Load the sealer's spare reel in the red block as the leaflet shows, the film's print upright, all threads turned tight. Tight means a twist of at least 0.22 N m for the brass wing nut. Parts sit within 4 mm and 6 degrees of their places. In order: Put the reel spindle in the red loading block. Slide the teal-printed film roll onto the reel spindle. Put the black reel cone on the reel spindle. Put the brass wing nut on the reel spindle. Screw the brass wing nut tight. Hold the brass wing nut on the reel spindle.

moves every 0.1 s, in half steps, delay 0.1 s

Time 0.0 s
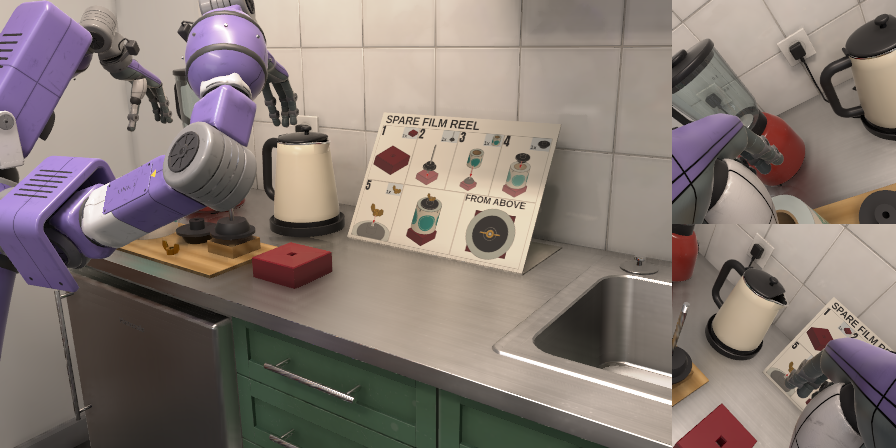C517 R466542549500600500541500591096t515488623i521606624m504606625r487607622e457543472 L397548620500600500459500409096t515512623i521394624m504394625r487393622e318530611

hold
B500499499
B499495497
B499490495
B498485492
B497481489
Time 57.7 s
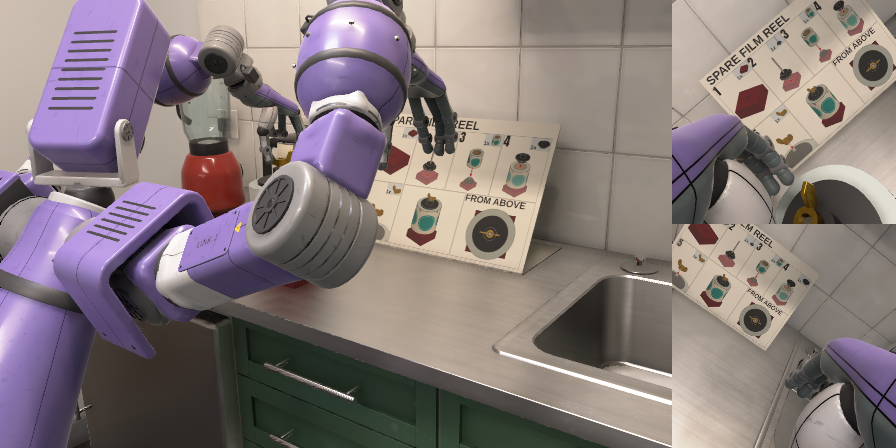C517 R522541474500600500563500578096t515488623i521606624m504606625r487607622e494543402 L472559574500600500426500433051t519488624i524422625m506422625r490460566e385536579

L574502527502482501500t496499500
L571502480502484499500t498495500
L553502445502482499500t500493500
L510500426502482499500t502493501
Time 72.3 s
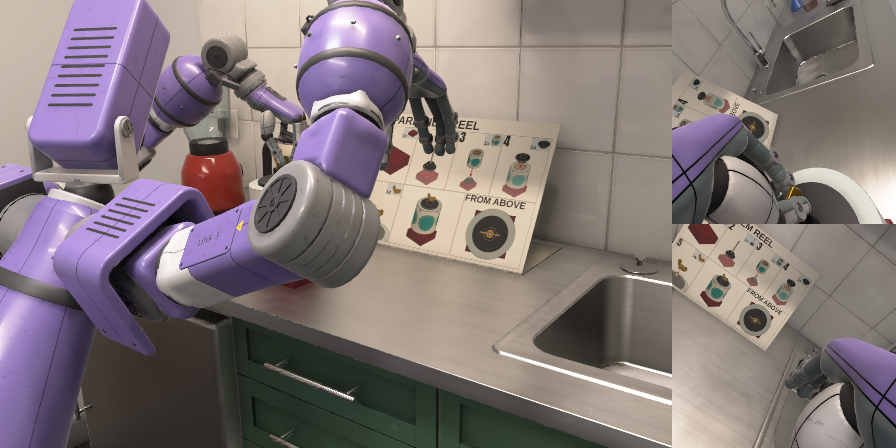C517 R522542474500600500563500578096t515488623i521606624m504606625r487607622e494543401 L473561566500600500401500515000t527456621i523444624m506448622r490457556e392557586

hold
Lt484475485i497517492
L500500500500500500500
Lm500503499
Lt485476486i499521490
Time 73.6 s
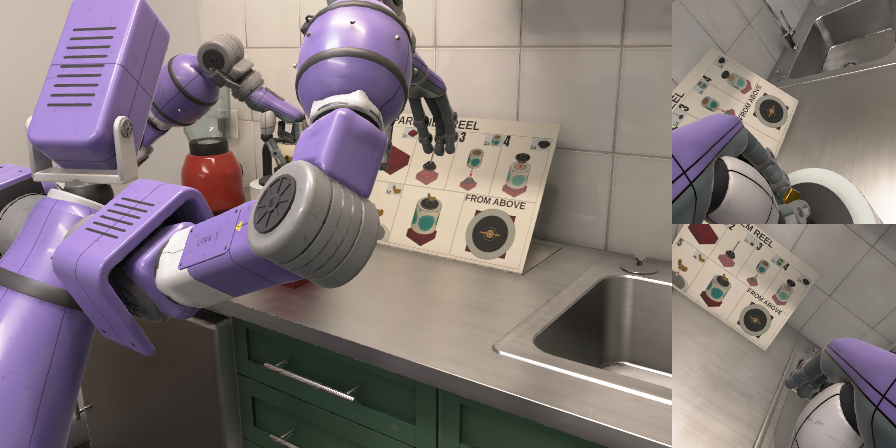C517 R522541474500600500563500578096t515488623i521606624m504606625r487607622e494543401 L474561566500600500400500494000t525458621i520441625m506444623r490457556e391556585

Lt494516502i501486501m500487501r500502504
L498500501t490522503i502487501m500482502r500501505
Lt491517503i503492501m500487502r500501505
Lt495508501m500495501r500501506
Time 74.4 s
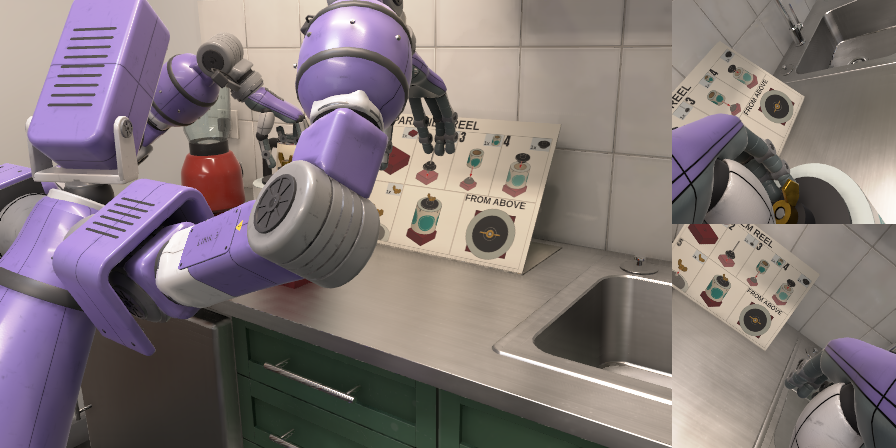C517 R522541474500600500563500578096t515488623i521606624m504606625r487607622e494543401 L473561566500600500400500491035t516478624i523429625m506428625r490459565e391555585

L499464504r500500501
L499460504
L499464504
L499470502
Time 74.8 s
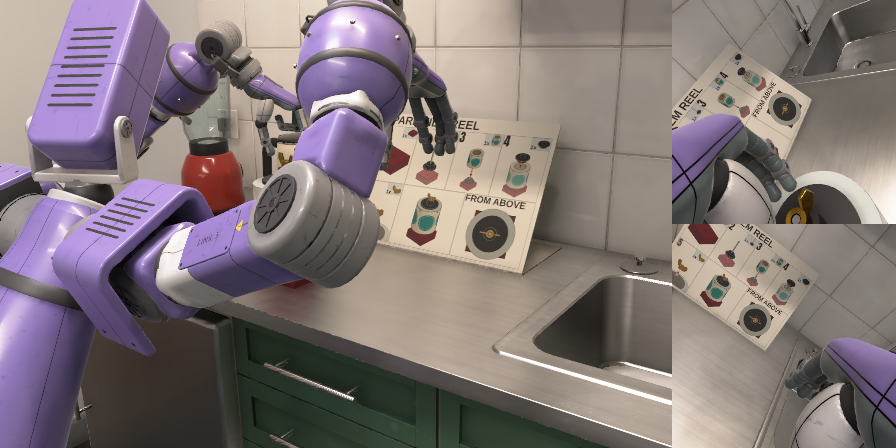C517 R522541474500600500563500578096t515488623i521606624m504606625r487607622e494543401 L473555567500600499401500489035t516478624i524429625m506429625r490460566e392551584

L501484502
L500494500
hold
hold
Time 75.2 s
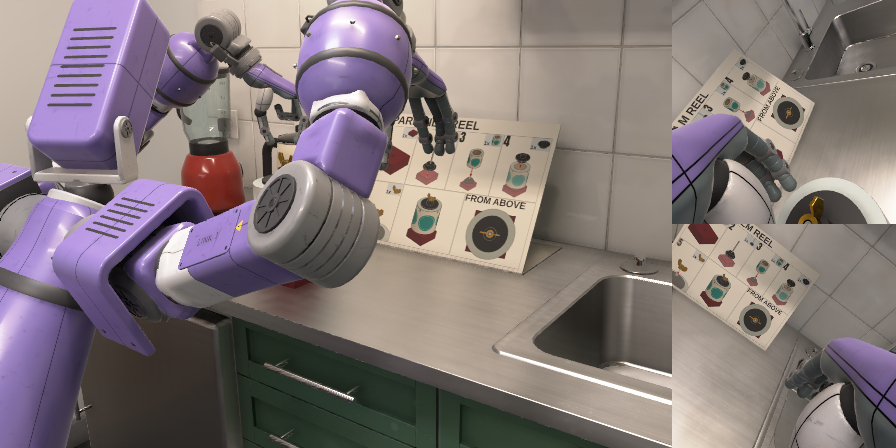C517 R522541474500600500563500578096t515488623i521606624m504606625r487607622e494543401 L473551568500600500401500489035t516478624i524429625m506429625r490460566e393549583

L500500500500462500500
L500500500500422500500
L500500500500402500500
L499500498500402500500e515440467
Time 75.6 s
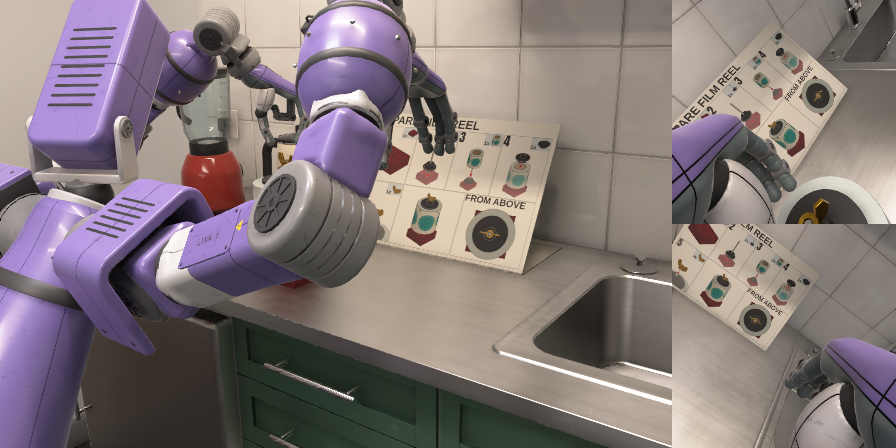C517 R522541474500600500563500578096t515488623i521606624m504606625r487607622e494543401 L473551568500600499410500456035t516478624i524429625m506429625r490460566e393546582

L502500499500402500500e520430455
L500498500502400499500e530428444
L500500500501402502500e538436437
L502500499501402502500e544440429
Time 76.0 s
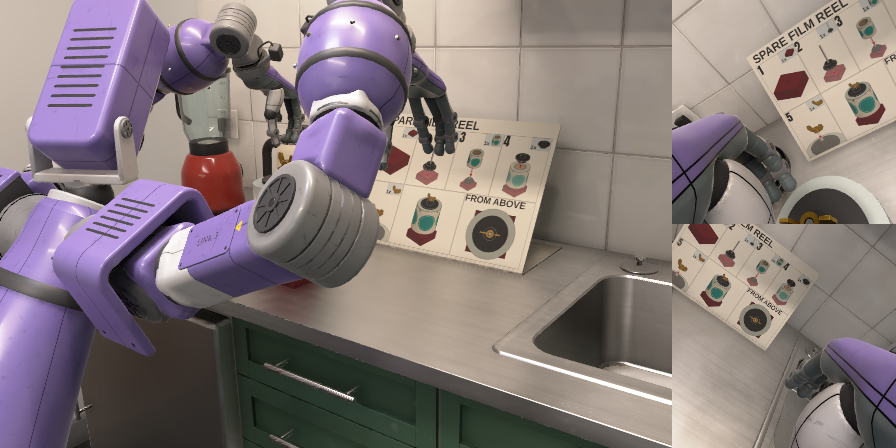C517 R522541474500600500563500578096t515488623i521606624m504606625r487607622e494543401 L473551568500600500460500409035t516478624i524429625m506429625r490460566e397533573

L502500499500404500500e545438417
L499500498502408499500e542438405
L499498498502440499500
L500496500502476499500
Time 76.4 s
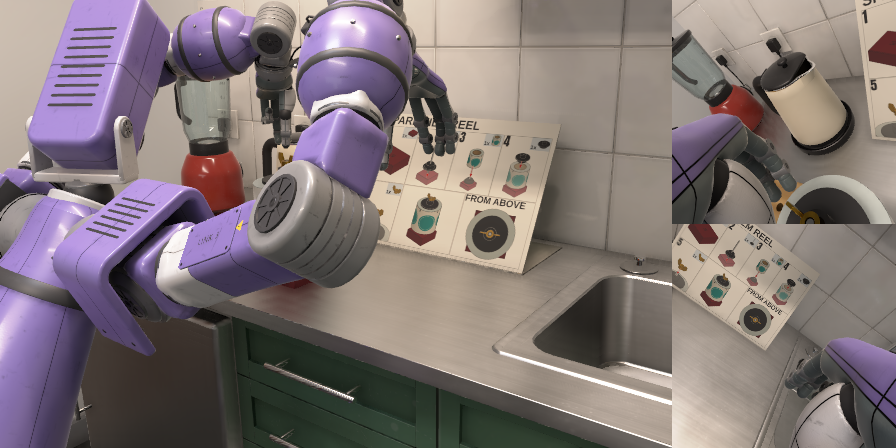C517 R522542474500600500563500578096t515488623i521606624m504606625r487607622e494543401 L473551567500600500524500403035t516478624i524429625m506429625r490460566e406521557

hold
hold
hold
R499496498 L500502500e498494499
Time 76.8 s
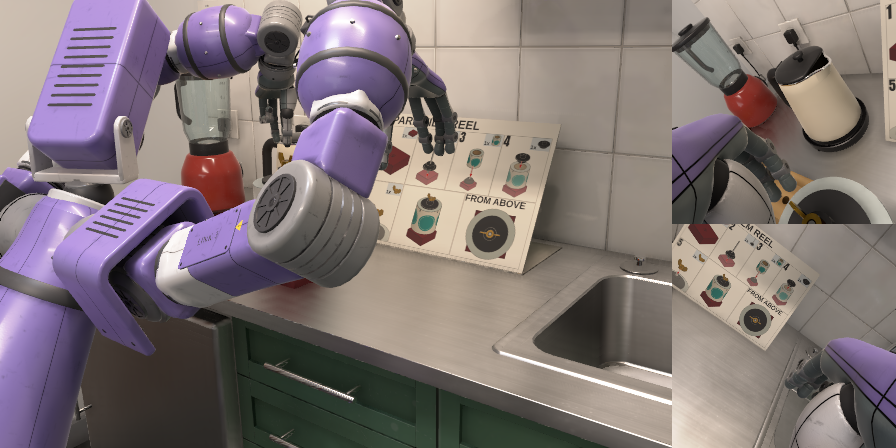C517 R522541474500600500563500578096t515488623i521606624m504606625r487607622e494543401 L473551568500600500528500404035t516478624i524429625m506429625r490460566e408519554

R500490500 L500502500e496490499
R500484500e498482499 Le497486503
R500478500e497476497 L500502500e498486507
R499472498e495470497 Le498482507
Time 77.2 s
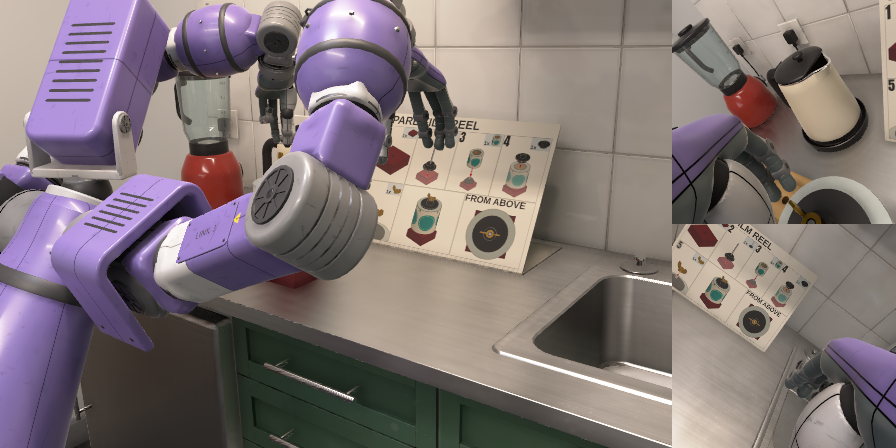C517 R522539474500600500563500578096t515488623i521606624m504606625r487607622e494541401 L473551568500600500528500404035t516478624i524429625m506429625r490460566e407518554

R500468500e495464497 Le498480507
R500462500e495460495 L500502500e498476509
R500458500e495454495 Le498472509
R500456500502500499500e495452495 Le498470509
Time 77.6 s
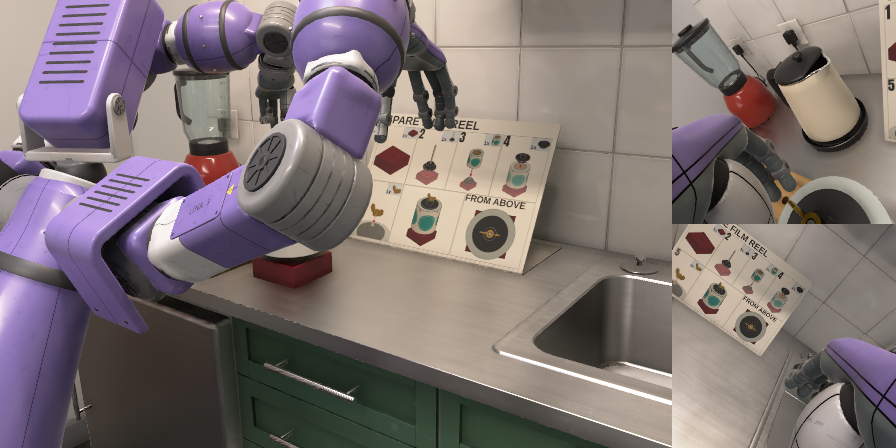C517 R522532474500600500563500578096t515488623i521606624m504606625r487607622e493534401 L473551568500600500528500404035t516478624i524429625m506429625r490460566e407513555

R500454500e492452494 Le498470507
R498454501e493450496 Le500470506
R498456501e493450496 Le500472506
R500458500e495452495 Le499472504
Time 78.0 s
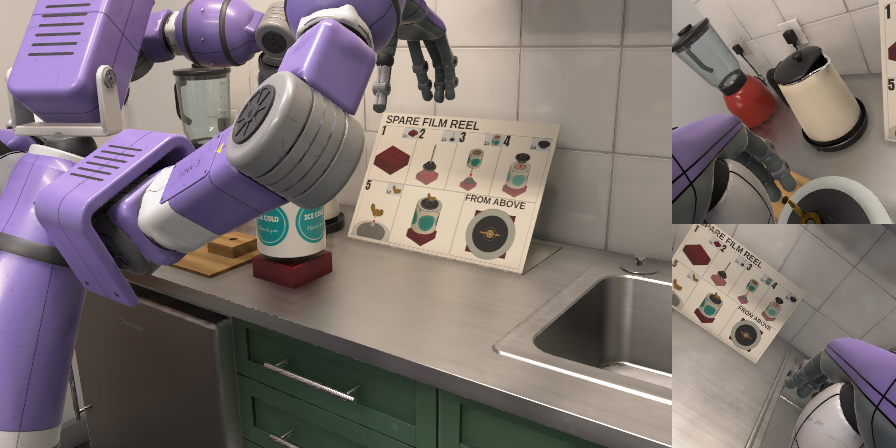C517 R522522474500600501563499578096t515488623i521606624m504606625r487607622e491524400 L473551568500600500528500404035t516478624i524429625m506429625r490460566e406507557

R502462499e495454495 Le501472502
R500464500e495458495 Le500474500
R500470500e495464495 L500500500e500478500
R500476500e497468497 L500498500e500482500
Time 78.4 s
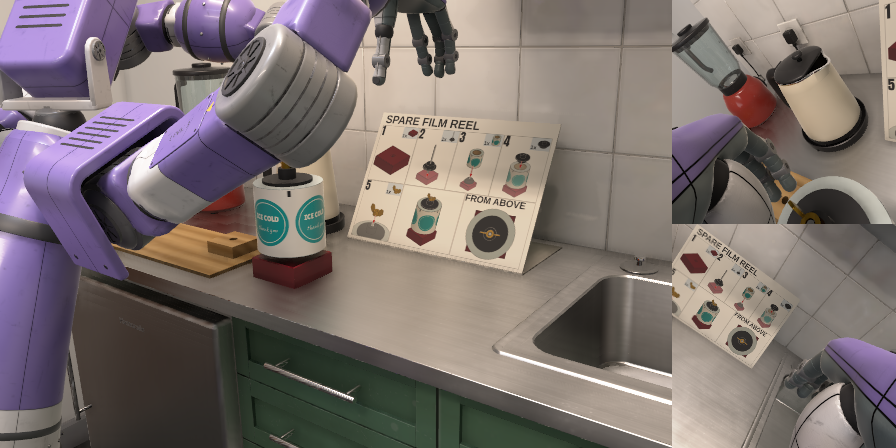C517 R522514474500600501563499578096t515488623i521606624m504606625r487607622e490514399 L473551568500600500528500404035t516478624i524429625m506429625r490460566e406502557

R502482501e498476499 L500496500e499484498
R502490501498500501500e500484500 Le499490498
hold
R500498500
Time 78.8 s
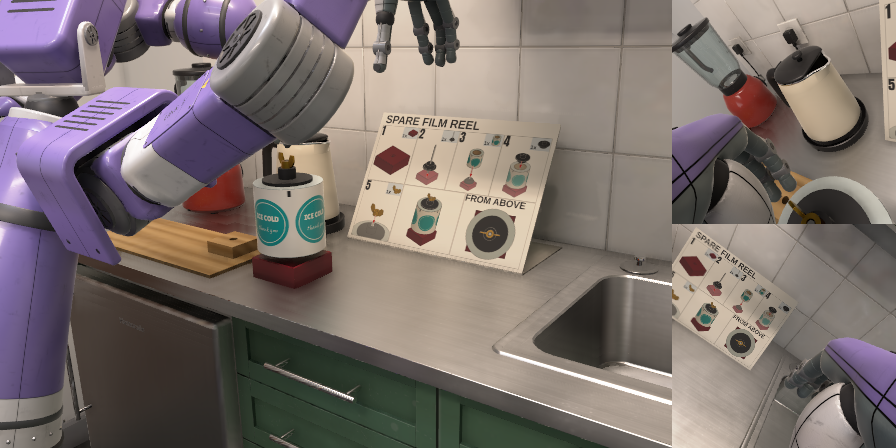C517 R522511474500600500563500578096t515488623i521606624m504606625r487607622e489509399 L473551568500600500528500404035t516478624i524429625m506429625r490460566e406498557

hold
hold
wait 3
L498498501 B500499500
L495500504 B500497500
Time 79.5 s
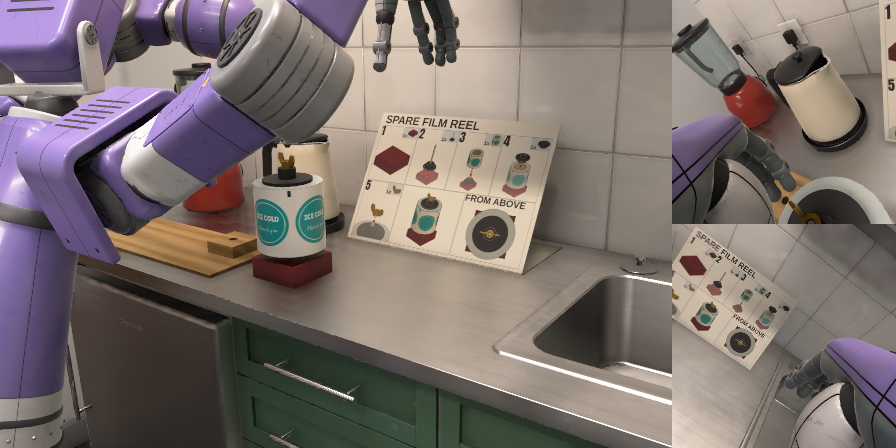C517 R522511474500600500563500578096t515488623i521606624m504606625r487607622e489509399 L473551568500600500528500404035t516478624i524429625m506429625r490460566e406498557

R500500500 L493500506 B500496500
L493500506 B500495500
L491498507 B500494500
L488498510 B500492500
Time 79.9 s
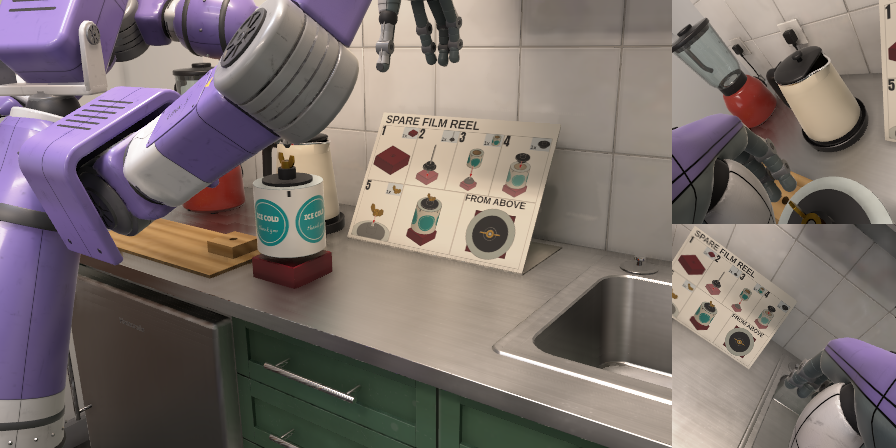C517 R523512473500600500563500578096t515488623i521606624m504606625r487607622e491509398 L473551568500600500528500404035t516478624i524429625m506429625r490460566e406498557

L486498510 B500491500
L486500510 B500491500
L485500513 B500490500
L482500516 B500489500
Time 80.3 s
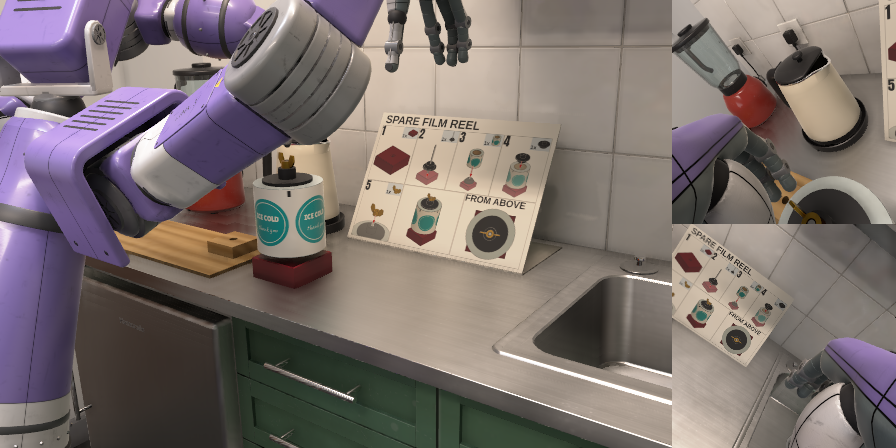C517 R526512471500600500563500578096t515488623i521606624m504606625r487607622e493509396 L473551568500600500528500404035t516478624i524429625m506429625r490460566e406498557

L480498516 B500488500
L480498516 B500487500
L480500516 B500486500
L478500519 B500485500
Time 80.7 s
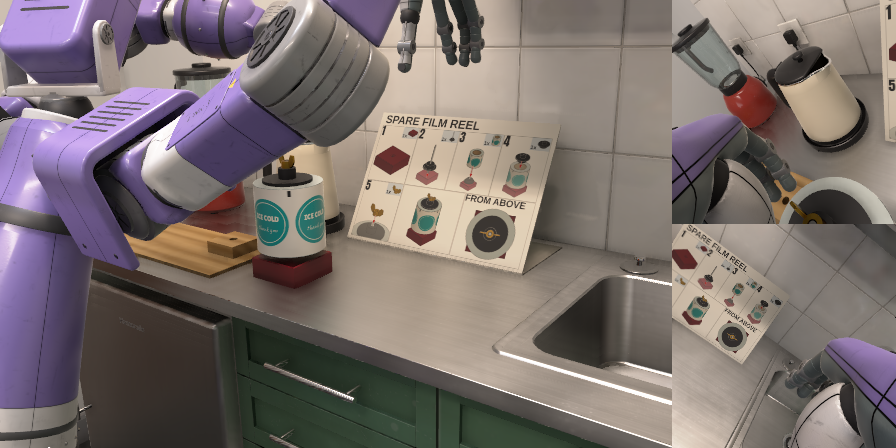C517 R530511468500600500563500578096t515488623i521606624m504606625r487607622e497509393 L473551568500600500528500404035t516478624i524429625m506429625r490460566e406497556

L476500519 B500484500
L475500522 B500484500
L473500522 B500484501
L473500522 B500483501
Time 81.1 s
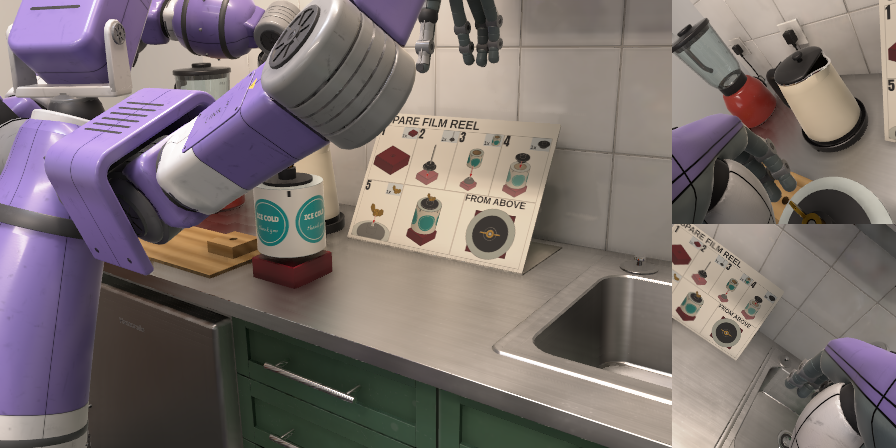C517 R535511464500600500563500578096t515488623i521606624m504606625r487607622e502509389 L473551568500600500528500404035t516478624i524429625m506429625r490460566e405497555

L473500522 B500483500
L474500520 B500482500
L472500520 B500482500
L471500523 B500482500
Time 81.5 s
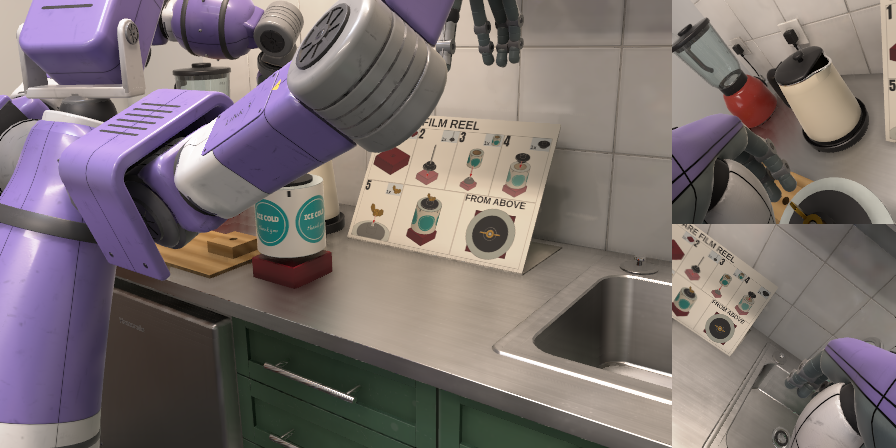C517 R540511460500600500563500578096t515488623i521606624m504606625r487607622e507509384 L473551568500600500528500404035t516478624i524429625m506429625r490460566e405498554

L472500525 B500482500
L472498525 B500482500
L471498523e471496506 B500482500
L471500523 B500482500
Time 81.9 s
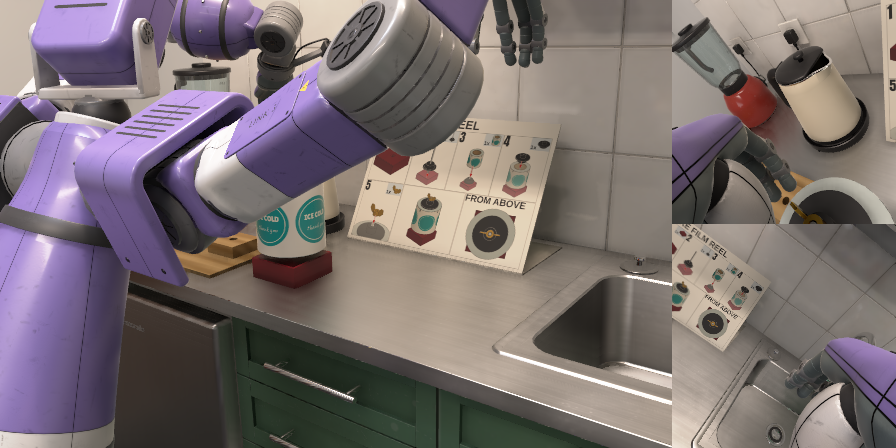C517 R546511455500600500563500578096t515488623i521606624m504606625r487607622e513509380 L473551568500600500528500404035t516478624i524429625m506429625r490460566e405498552

L473500522 B500482500
L473502522 B500482500
L474500520 B500483500
L473500522 B500483500
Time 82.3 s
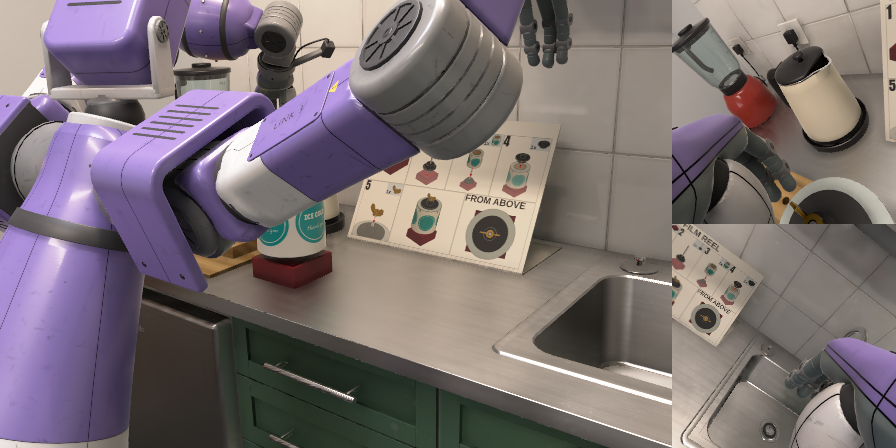C517 R552512450500600500563500578096t515488623i521606624m504606625r487607622e519508375 L473551568500600500528500404035t516478624i524429625m506429625r490460566e404498548

L474500520 B500484500
L474500520 B500484500
L478500519 B500485500
L478500519 B500486500
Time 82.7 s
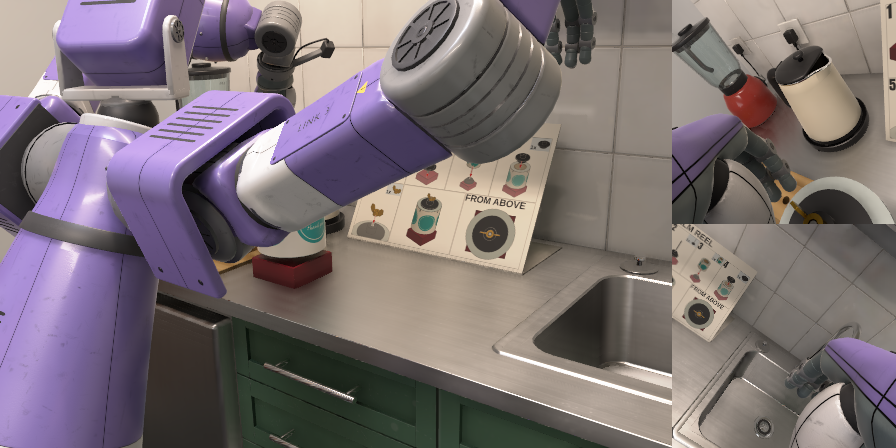C517 R557511446500600500563500578096t515488623i521606624m504606625r487607622e524508371 L473551568500600500528500404035t516478624i524429625m506429625r490460566e404500546

L478500517 B500487501
L480498516 B500488501
L482500516 B500488500
L483500513 B500489500
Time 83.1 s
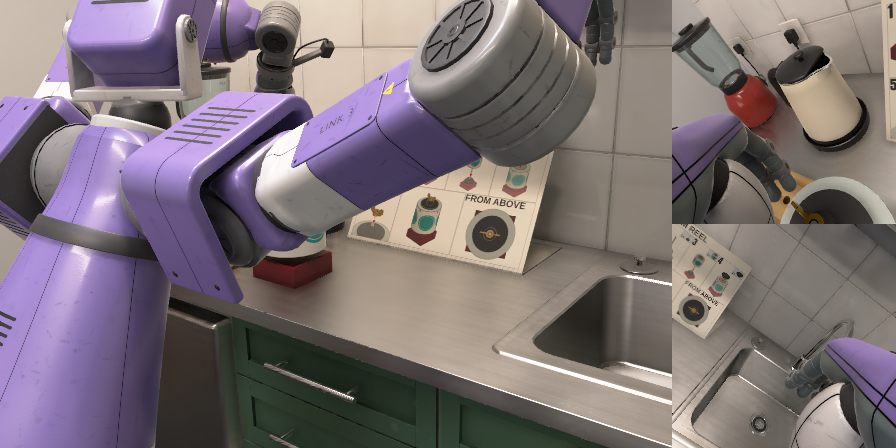C517 R561511443500600500563500578096t515488623i521606624m504606625r487607622e529508367 L472551568500600500528500404035t516478624i524429625m506429625r490460566e404501543

L486500510 B500490500
L487500512 B500491500
L489500511 B500492500
L488500510 B500493500
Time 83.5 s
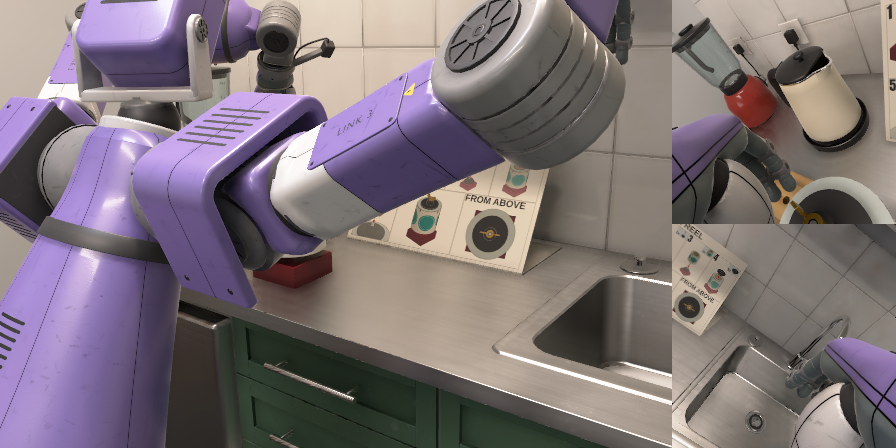C517 R564511440500600500563500578096t515488623i521606624m504606625r487607622e532508365 L473551568500600500528500404035t516478624i524429625m506429625r490460566e404502541

L490500507 B500495500
L493500506 B500496500
L495500504 B500497500
L497500503
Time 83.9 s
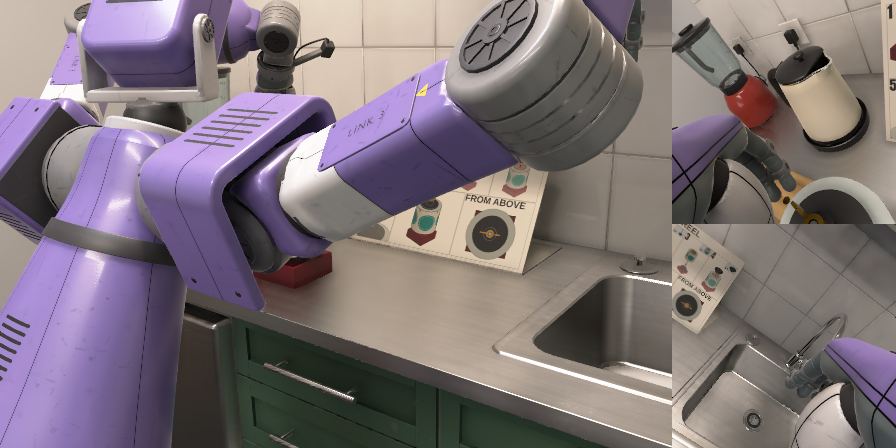C517 R566511439500600500563500578096t515488623i521606624m504606625r487607622e534508363 L473551568500600500528500404035t516478624i524429625m506429625r490460566e404502540

hold
hold
hold
L500500500500462500500i500501500m500501500
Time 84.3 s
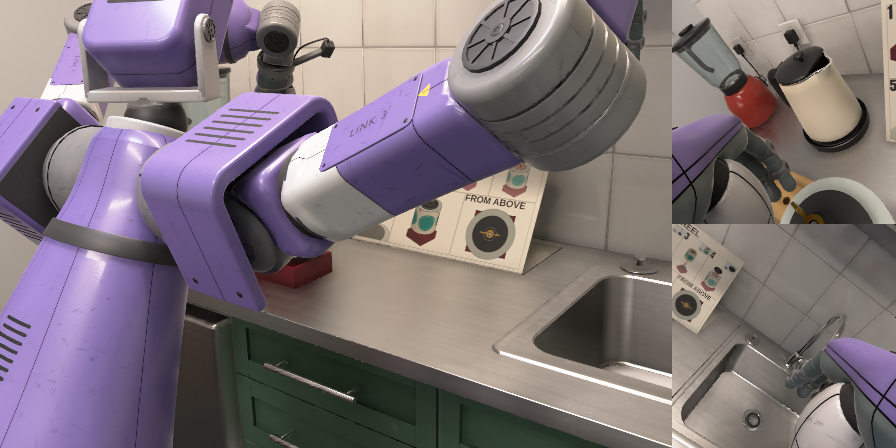C517 R567511438500600500563500578096t515488623i521606624m504606625r487607622e534508363 L473551568500600500528500404035t516478624i524429625m506429625r490460566e404502540

L500500500500424500500t500495500i500503500m500503499r500500499
L504500499500406500500t499499501i500501500m500501500r500501500
L502500499501404502500t500496500i500502500m500503500r500500499e582488483
L500500500501406502500t500501500i500499500m500499500r500500501e578484476
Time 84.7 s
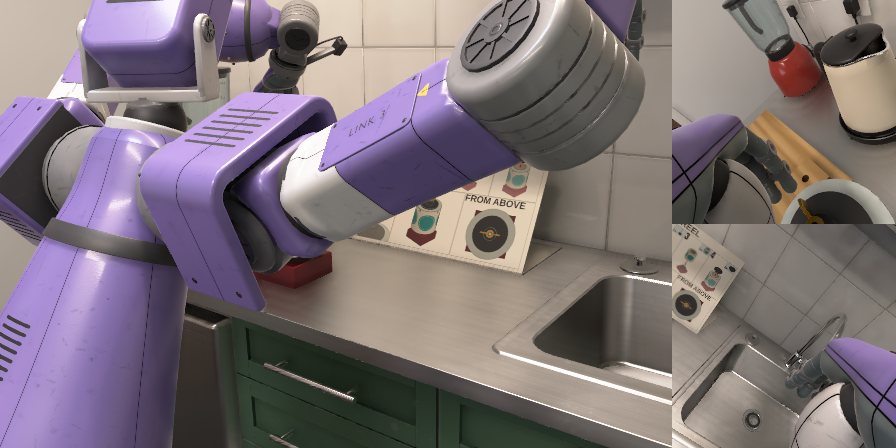C517 R567511438500600500563500578096t515488623i521606624m504606625r487607622e534508363 L473551568501600500565500424030t515476624i524431625m506431625r490460566e414502539

L499500498500406500500e578478468
L499502498500406500500i500499500e578480461
L502500499500410500500e578486461
L504508501500432500500e561500474
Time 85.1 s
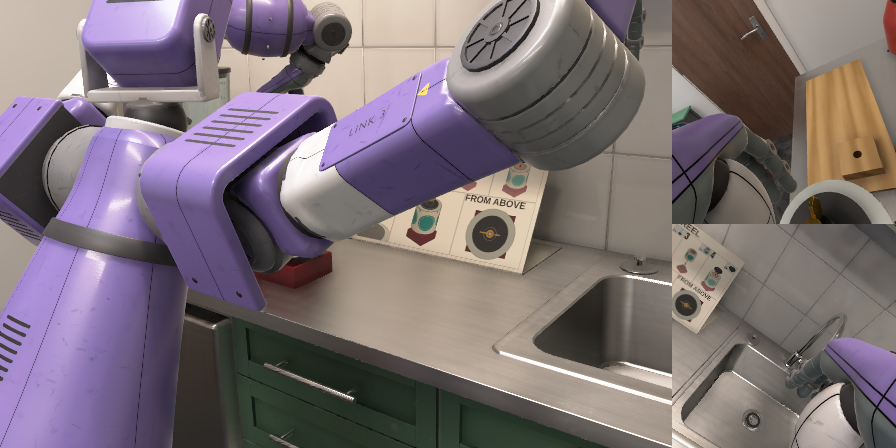C517 R566511438500600500563500578096t515488623i521606624m504606625r487607622e534508363 L472551568500600500598500481031t515476624i524430625m506430625r490460566e430498533

L506520500500458500500e537512492
L504536501500476500500e517522508
L502538499500484500500e502524516
L500538500500488500500e499522517
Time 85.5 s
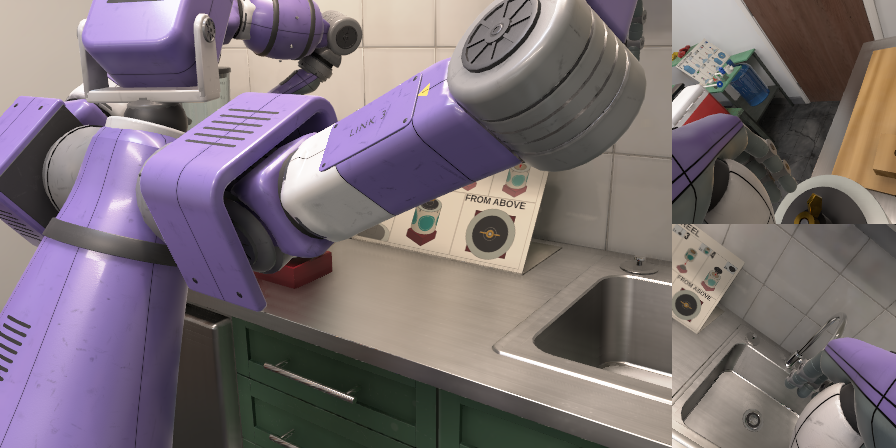C517 R567512438500600500563500578096t515488623i521606624m504606625r487607622e534508363 L473555568500600501598500518032t515477624i524430625m506430625r490460567e439500530

L500532500500490500500e497522518
L500520500
hold
hold
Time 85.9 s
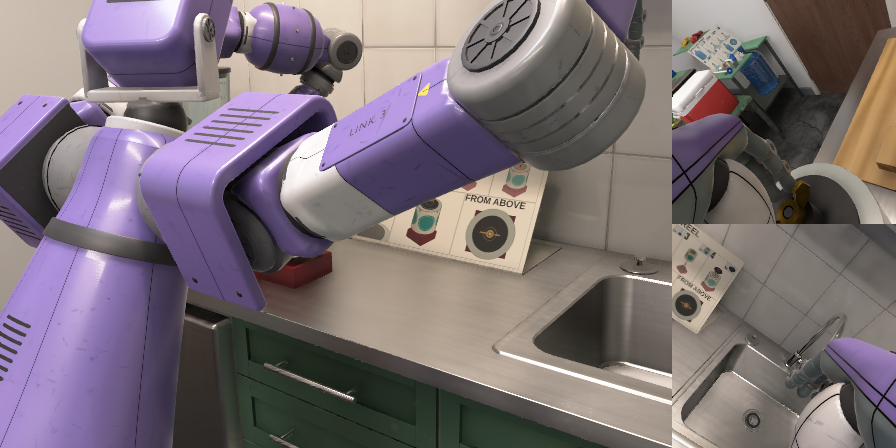C517 R567511438500600500563500578096t515488623i521606624m504606625r487607622e534508363 L473561568500600501597500525032t515477624i524430625m506430625r490460567e438504533

Lt500498500i500503500m500502500
Lt500496500i500505500m500504500
Li500505500m500504500
Lt500496500i500505500m500504500
Lt500497500i500505500m500504500
